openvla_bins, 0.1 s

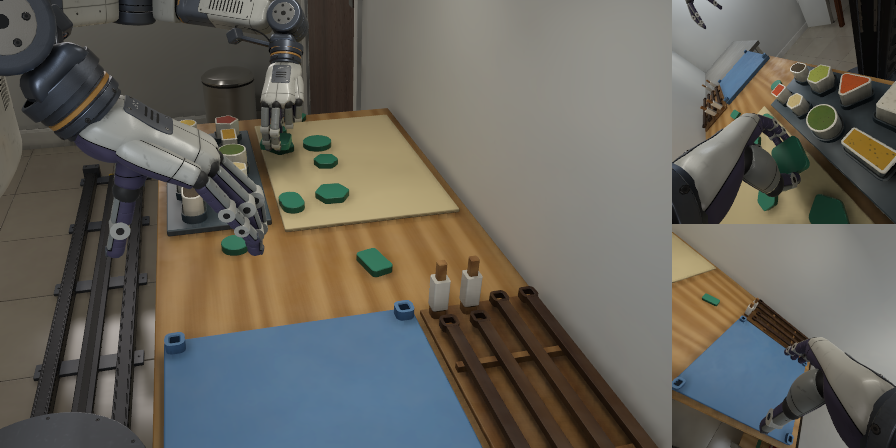R -134 12 588, 0 86 51, 98 -11 18, 96, tips 15 -12 123, 21 106 124, 4 106 125, -13 107 122, -28 104 102. L -115 -167 1282, 0 86 51, 8 -51 86, 49, tips 15 -15 125, 24 -79 125, 7 -80 125, -10 -40 59, -21 -39 53. Base. Camera 582, -1 -86 -51

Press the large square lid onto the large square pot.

128 128 128 128 128 128 255 128 128 128 128 128 128 128 128 128 128 128 128 128 128 128 111 123 129 127 122 124 91 128 128 128 128 128 128 128 128 128 128 127 127 128 128 127 128 128 128
